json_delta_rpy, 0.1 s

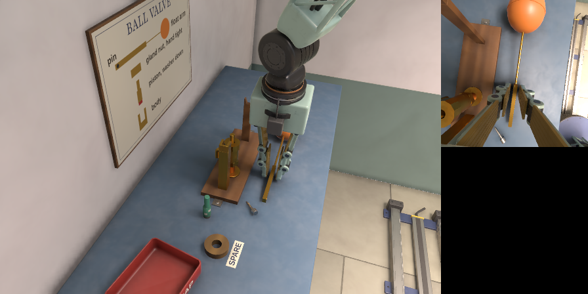R 679 -513 34, 0 -12 -99, -100 0 0, 23. Camera 596 175 645, 24 -74 -63, -95 -32 2

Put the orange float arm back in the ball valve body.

{"arm": {"position": {"x": 0.1, "y": 0.0, "z": -0.4}}}
